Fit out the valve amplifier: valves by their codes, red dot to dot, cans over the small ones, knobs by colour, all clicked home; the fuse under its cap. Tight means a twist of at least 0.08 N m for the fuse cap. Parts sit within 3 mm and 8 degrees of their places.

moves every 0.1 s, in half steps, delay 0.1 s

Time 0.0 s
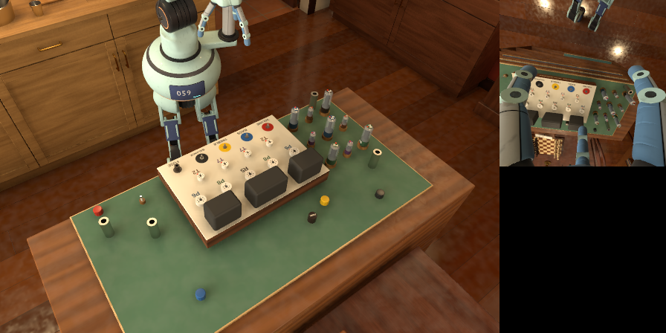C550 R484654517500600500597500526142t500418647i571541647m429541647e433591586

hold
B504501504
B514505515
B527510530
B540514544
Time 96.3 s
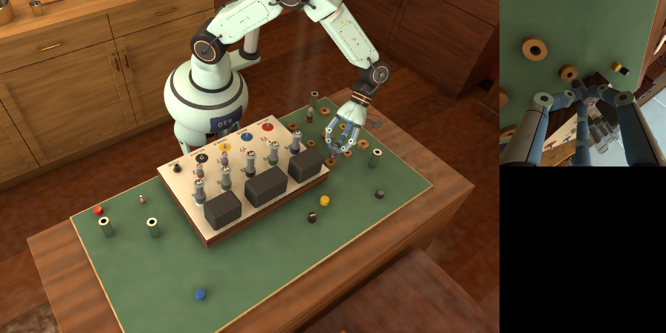C550 R572723465462578450457438435014t500489645i516508646m486508646e531620518

Rt500502499
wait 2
R498500500502500498500
R498500502506500498500t500501500
R500510502
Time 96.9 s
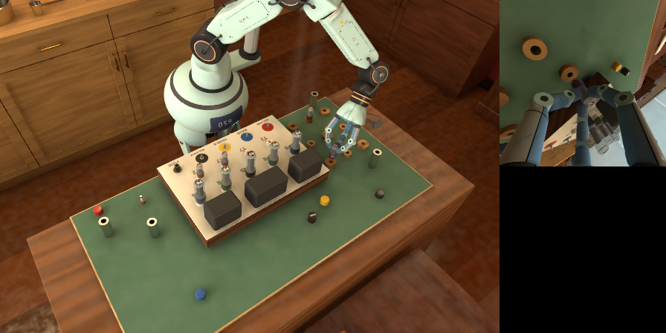C550 R572723465463579451456439434014t500489645i515508646m486508646e531620518

R502520500
R500520500
R500514500
R500512500
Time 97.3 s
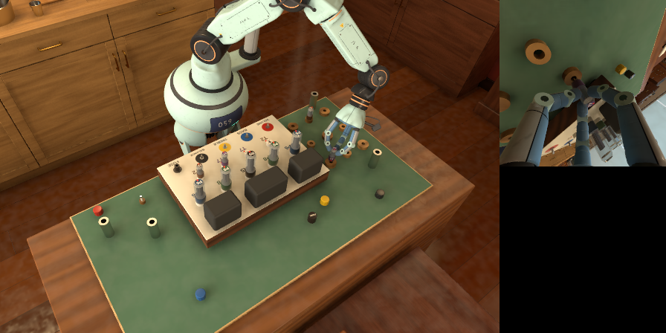C550 R572726465463580452456440433014t500489645i515508646m486508646e531621517

R500510500
R500506500
hold
hold
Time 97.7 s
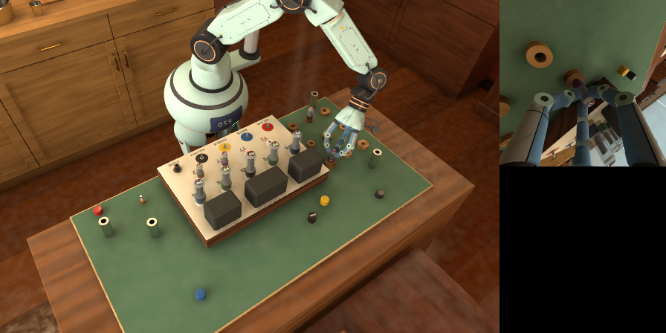C550 R572728465463580452456440433014t500489645i515508646m486508646e532622517

R500506500i486496493m513496493
R500510500t500501500i495499498m505499498
Rt500499500i501501500m499501500
Rt500496500i503502500m498502500
Rt500494500i504502500m496502500
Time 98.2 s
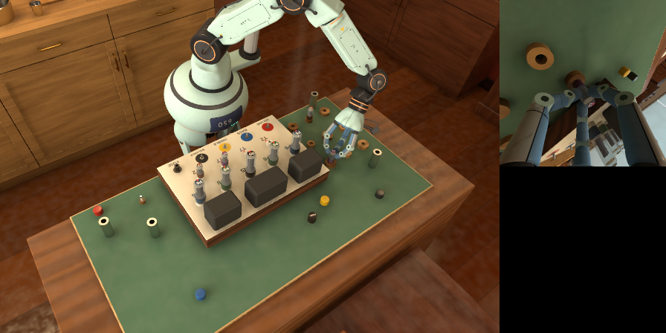C550 R572729465463580452456440433016t500489645i517509646m484508646e533623517

Rt500485501i511507500m489507500
Rt500486501i509506500m491506500
Ri504503500m495504500
hold
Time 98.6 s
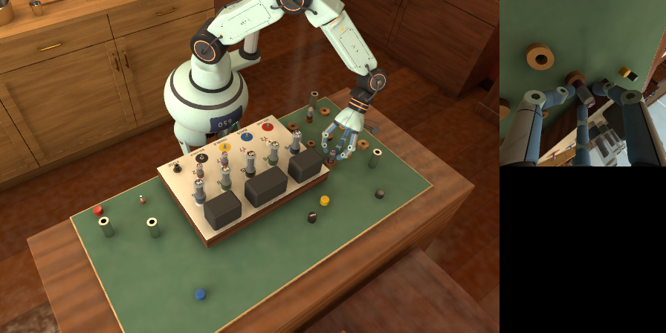C550 R572729465463580452456440433038t500475646i525514646m476513646e533623517

hold
hold
hold
R502492504
R504482506
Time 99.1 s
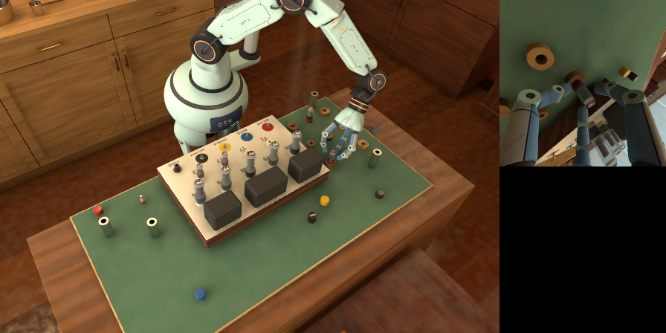C550 R572729465463580453456440433042t500471646i525514646m475515646e533623517

R507474508
R509468509
R509464513
R509462513
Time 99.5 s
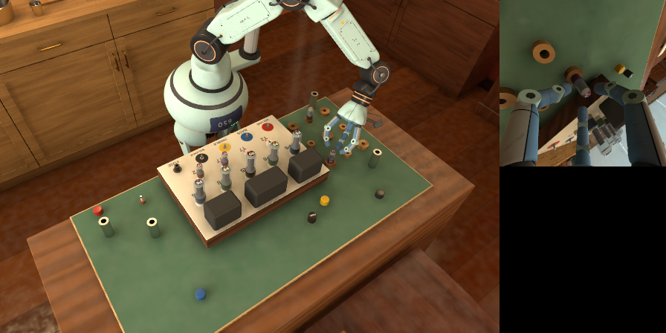C550 R573723467463580453456440433042t500471646i525514646m475515646e531621518

R507474510
hold
hold
hold
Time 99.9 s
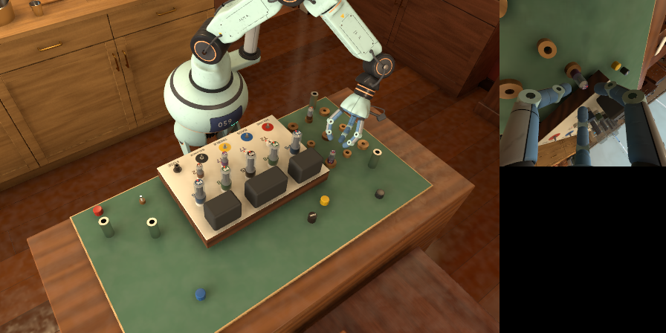C550 R574719469463580452456440433042t500471646i525514646m475515646e530619520

hold
R500498500509484507500t500499500i500501500
R500496498519468515500
R498494498528454520500
R500494498532444522500
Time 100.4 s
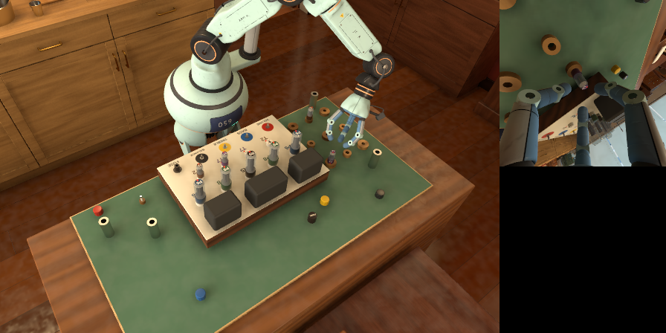C550 R574718469464581454468443425042t500471646i525515646m475515646e529618520

R500494500534440523500
R498494498532438524500
R498494496532438522500
R498494498532438520500
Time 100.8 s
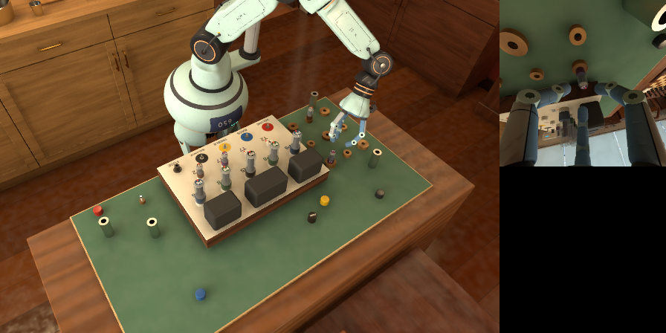C550 R574717469469586459514462409043t500471646i525515646m475515646e526615519

R500494498529436518500
R498494496530434520500
R498496496527434518500
R498498494527434516500
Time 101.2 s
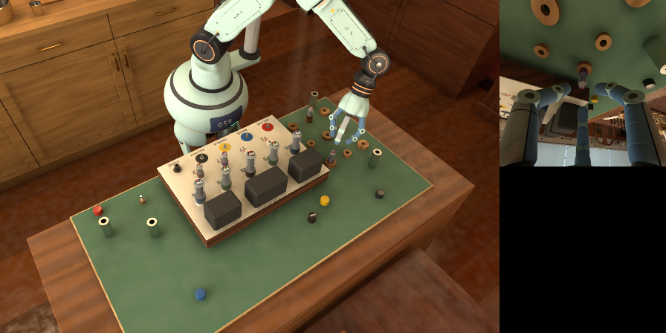C550 R574716468474590466560488421043t500471646i525515646m475515646e523613518

R496498494525434514500
R496496494525434514500
R496498494525430514500
R498500494523430512500
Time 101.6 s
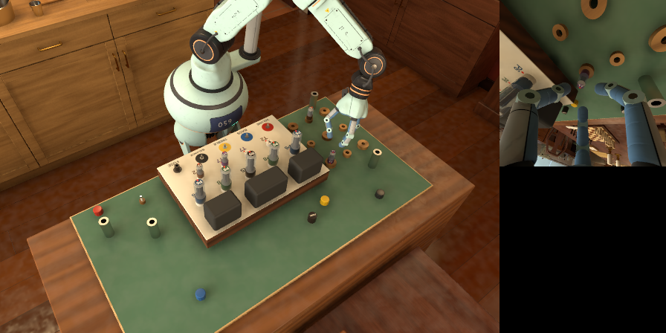C550 R573715467479594472591509460043t500471646i525515646m475515646e520612517

R498500494523430510500
R496498494523430508500
R496498494521430506500
R498498494519430507500
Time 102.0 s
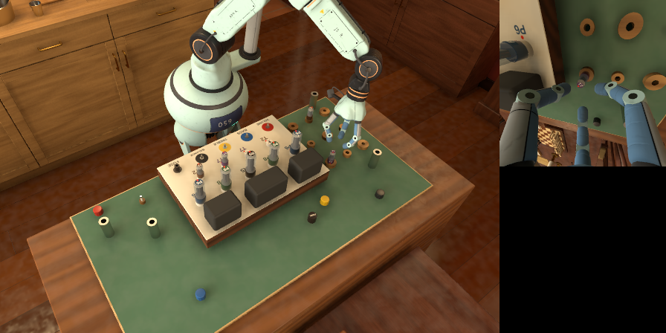C550 R573715466484597479597519514043t500471646i525515646m475515646e517611515

R498500494517430507500
R498500494516430505500
R496500494518428503500
R496500494516428501500
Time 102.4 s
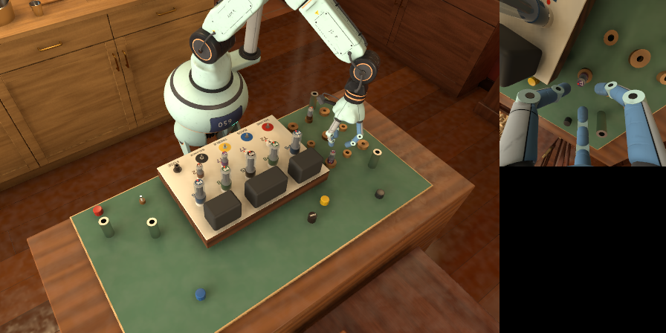C550 R572715465489598485575518564043t500471646i525515646m475515646e515610514

R496500494514428499500
R496498494514428499500
R496498494512428499500
R498500494510428497500
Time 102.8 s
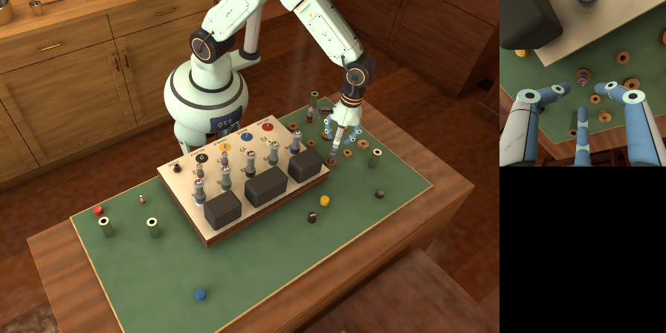C550 R571715464495600493530508595043t500471646i525515646m475515646e513610512

R498500494510430495500
R496502494510436495500
R496512494506460496500
R498520494502486498500
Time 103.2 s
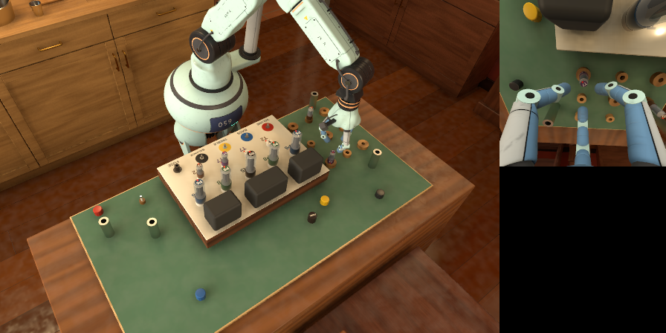C550 R571715463500600499479501598043t500471646i525515646m475515646e512610510

R498514496
hold
hold
hold
hold
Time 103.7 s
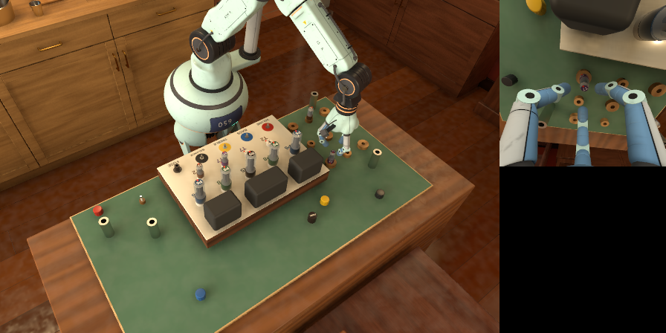C550 R570718462501600500473500596043t500471646i525515646m475515646e512611509

R498524500t500511500i491494500m509494500
R498548500
R498548500t500511500i490494500m510494500
R498534500t500503500i497498500m503499500
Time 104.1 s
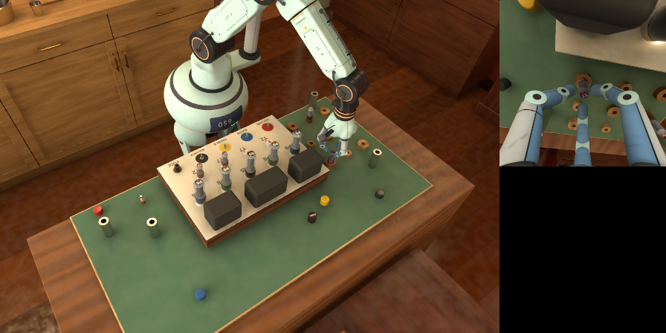C550 R570724462501600500473500596025t500480646i518511647m482510646e514612508

R498516500t500509496i488493494m512493494
Rt500522488i474485482m527485482
Rt500531479i463479467m537479467
Rt500532477i462479464m538479464
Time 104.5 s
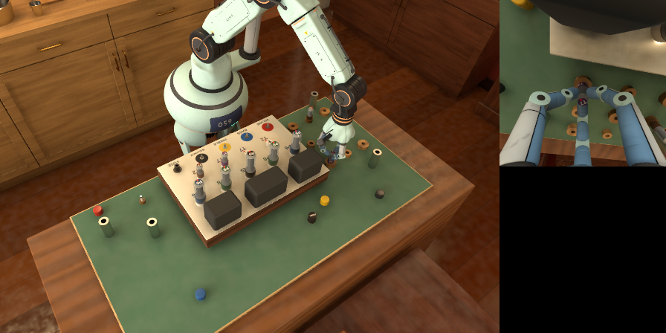C550 R570728462501600500473500596013t500486645i513507645m487507645e515614506

hold
R500496500500502500500t500530478i463479465
R500478500500508500500
R496454502500518500500t500530479
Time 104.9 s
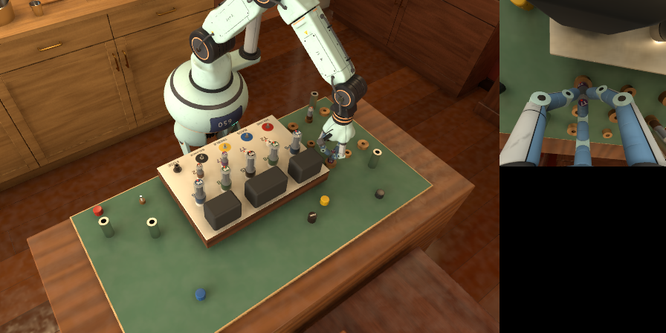C550 R570727462501600500475500597012t500487644i512507645m487508645e515614507

R485432511500540500500
R468424523500562500500
R449432536500572502500
R433446545502574502500
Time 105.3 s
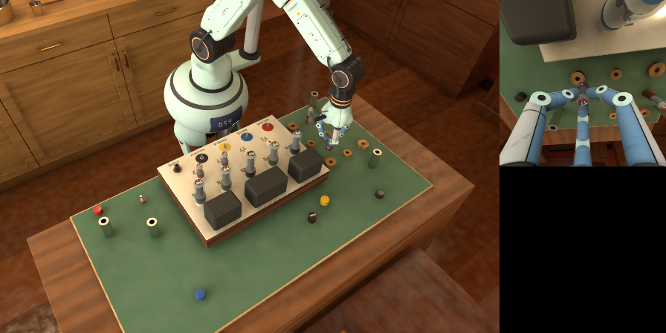C550 R565712466502600499510500599012t500487644i512507645m487508645e508607512

R422462550502576502500
R414472551502576502500
R409480541502576502500
R404484527500578502500
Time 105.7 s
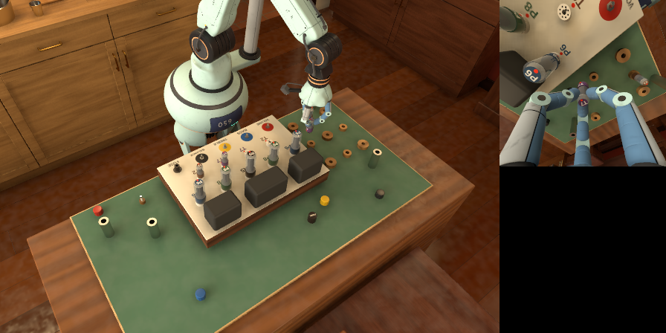C550 R547704477501600500562500578012t500487644i512507645m487508645e493597524

R400488508500578502500
R401492489502576502500
R403498469502576502500
R408504453500576502500
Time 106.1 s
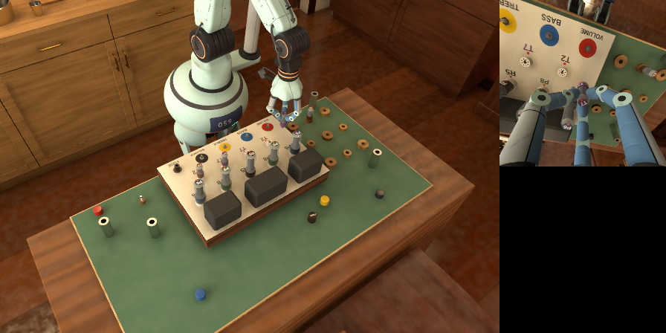C550 R526702477501600500595499530012t500487644i512507645m487508645e481592533

R417508442500576502500
R425510438500574502500
R435514441500566502500
R446516448500552504500
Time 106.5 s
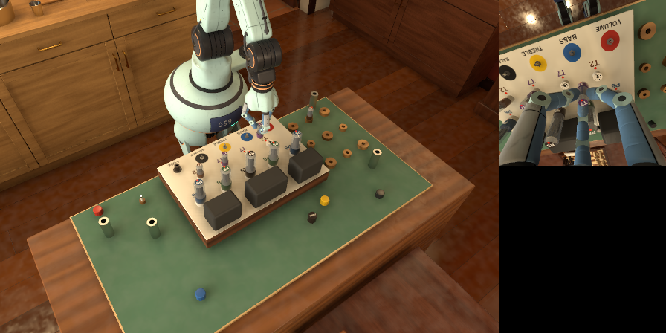C550 R508704465501600500597499475012t500487644i512507645m487508645e480593532

R463518463498532502500
R476518480498512502500
R489510493
hold
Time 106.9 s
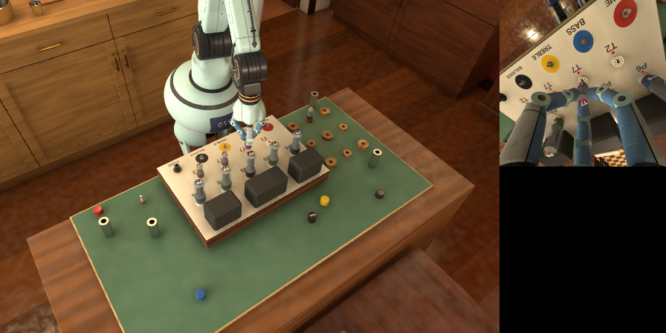C550 R501707458500600500590500456012t500487644i512507645m487508645e481594526

hold
R500500500
hold
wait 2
R502506500500496500500
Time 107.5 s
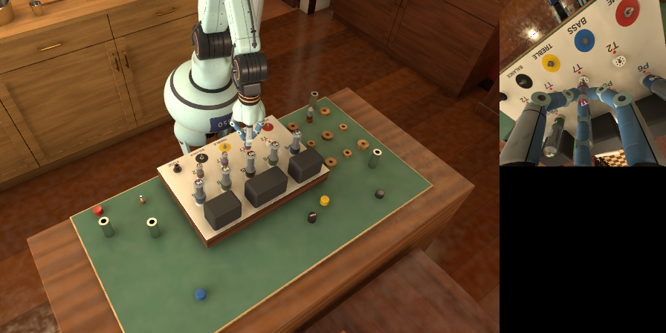C550 R501707458499600500590501456012t500487644i512507645m487508645e481594525

R502510498500492500500
R500512498500494500500
R500512500
R500516502
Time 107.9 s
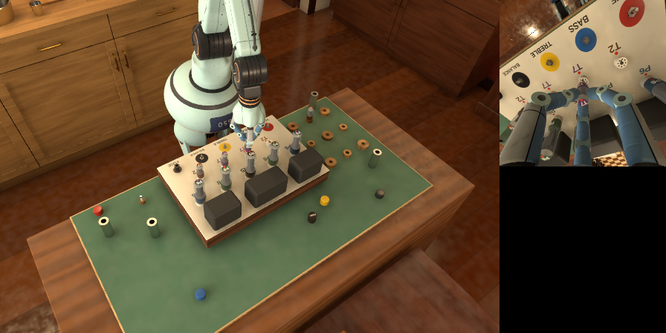C550 R501710458499600500592501460012t500487644i512507645m487508645e482595524

R500522502
R500526500m538478463
R500528500
R500530500
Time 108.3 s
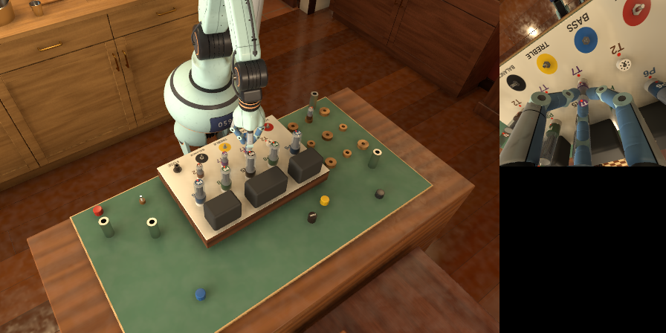C550 R501713458499600499592500460012t500487644i512507644m487508645e482595522

R500526500m537478465
R500528500
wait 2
R500512500
R500498500
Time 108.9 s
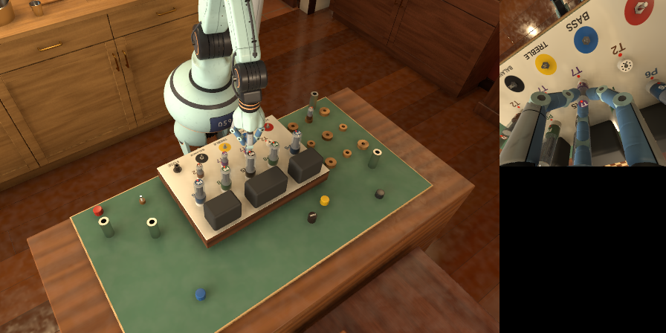C550 R501714458499600499592500460012t500487644i512507644m487508644e483595521

R500498500
R500498500
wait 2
R500500500t500517491i479487486m522487486
R500502500t500501500i499500500m501500500
Rt500498500i501501500m499501500
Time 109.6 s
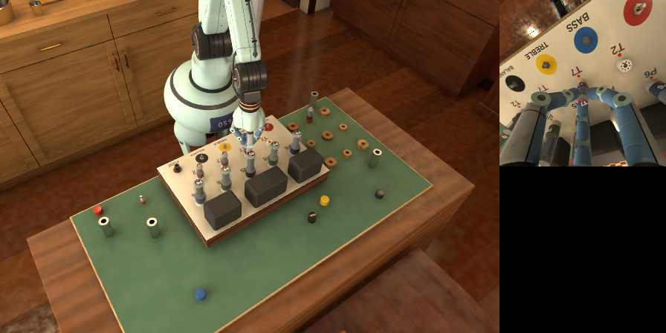C550 R501714458499600500592501460013t500486645i513507645m487508645e482595522

Rt500496500i503502500m497502500
Rt500489500i509505500m491505500
R500496500t500486501i512507501m489506501
R500474500t500490501i509505501
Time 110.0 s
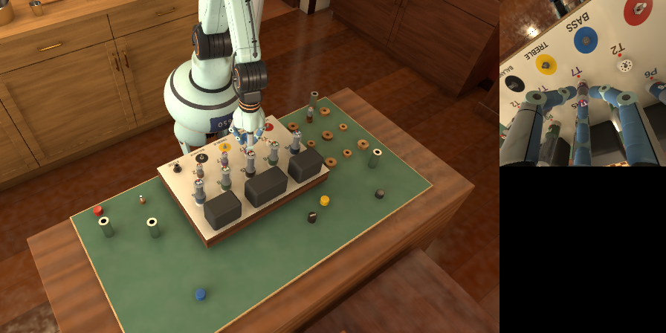C550 R501714458499600500592501460028t500478645i518511645m481511645e482595522

R504454506500504500500t500496501m496502501
R528456530500516500500t500499501
R554470556500528500500i501500501
R570490571500534500500
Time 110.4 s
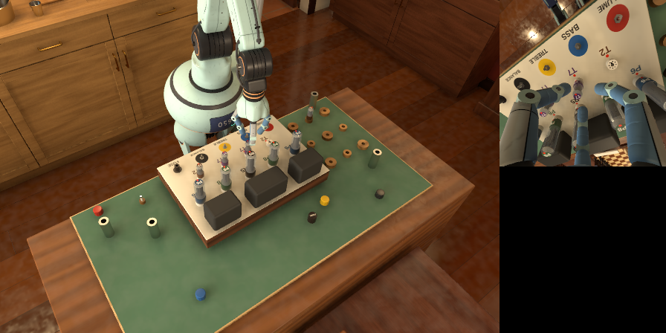C550 R506706462499600499588500452042t500471646i525515646m475515647e481594528

R574506575502534498500
R572516575502532498500
R574518577502534498500
R574518577502534498500
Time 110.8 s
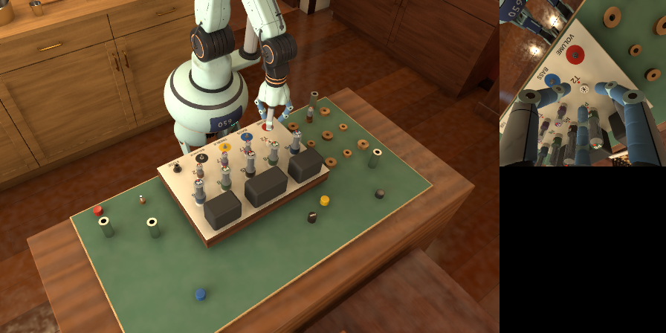C550 R521707478499600499573500432043t500471647i526515647m475514647e480592534

R574518577502534500500
R574518577502534500500
R576520576502536498500
R574520577500534498500
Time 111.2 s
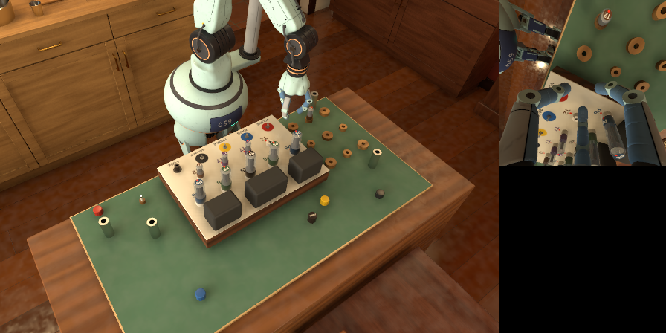C550 R538710495499600500553500415043t500471647i526515647m475514647e483593533

R572518575500534498500
R567520569502532498500
R557524558502526498500
R541524541502516498500
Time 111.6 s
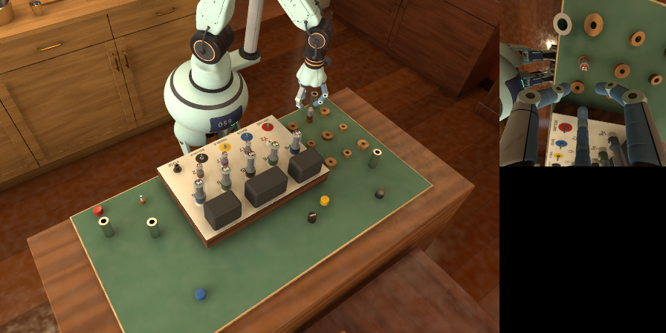C550 R552715510499600499531500405043t500471647i526515647m475514647e490594532

R524520524502506498500
R509512511
hold
hold
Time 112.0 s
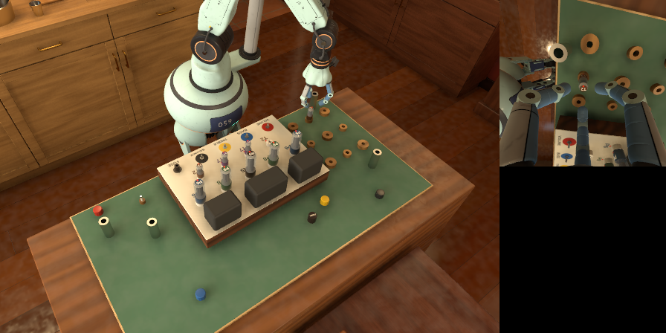C550 R557718515500600500526500403043t500471647i526515647m475514647e496596531

hold
hold
R502526500t500512500i489494500m510494500
R502548500
R502546500t500512500i488493500m511494500
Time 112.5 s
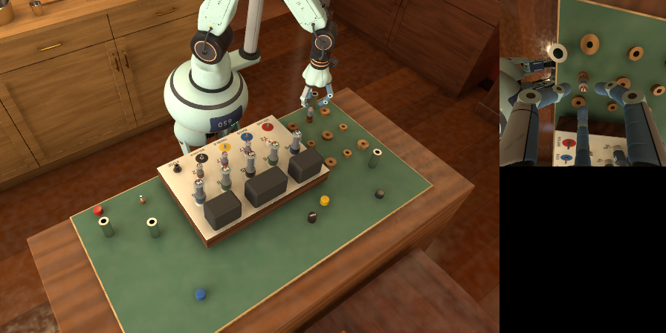C550 R557720515500600500526500403039t500473647i524514647m476514647e498597531

R500532500t500504499i494497498m506497498
R498518500t500515492i480489488m519489488
Rt500507497i491494495m509495496
Rt500519490i476486484m523487485
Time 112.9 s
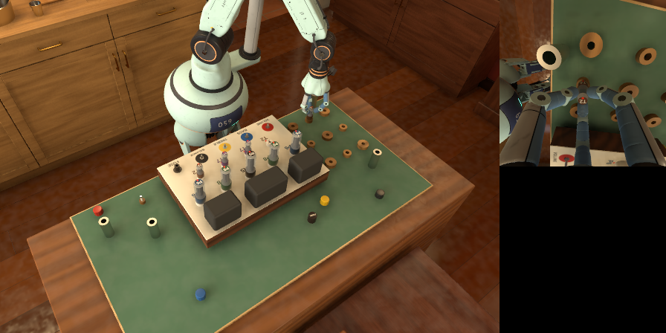C550 R557728515500600500526500403015t500485646i513508646m486508646e503599529

Rt500530481i464479469m535480470
Rt500533476i460477461m539478462
R500498500i461477462
R498480500500496500500
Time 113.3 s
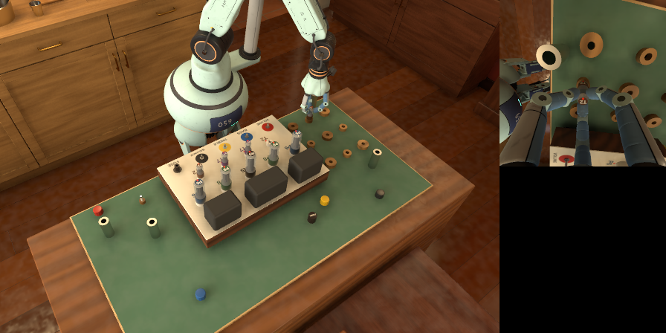C550 R557728515500600500526500403012t500487645i512507645m487507645e503599529

R496460494500488500500
R480450475500470500500
R462450453500452500500
R447458438500440500500
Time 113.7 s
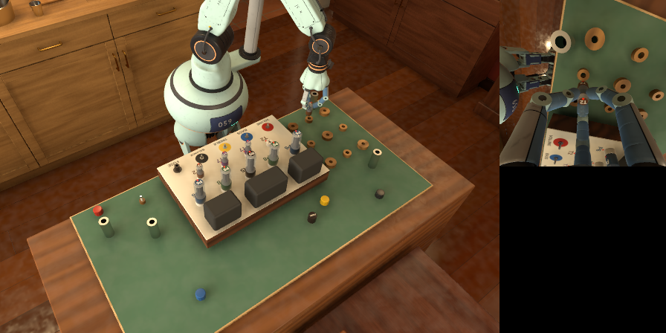C550 R554719511500600500542500409012t500487645i512508645m487507645e497596530

R441470430500438500500
R438476426500436500500
R438478424498436502500
R438478426498436502500
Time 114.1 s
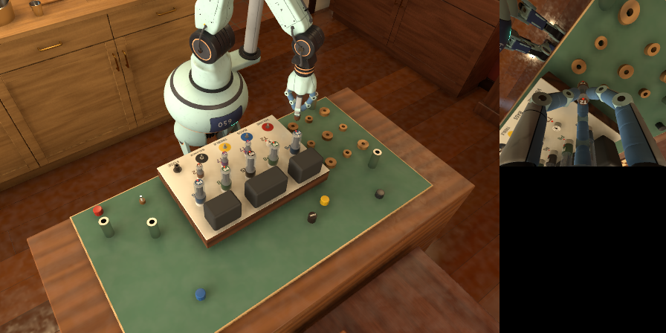C550 R541712496501600501578500438012t500487645i512508645m487507645e486594532

R436478425498434502500
R438480424498436500500
R443482430500442500500
R449488440498450502500
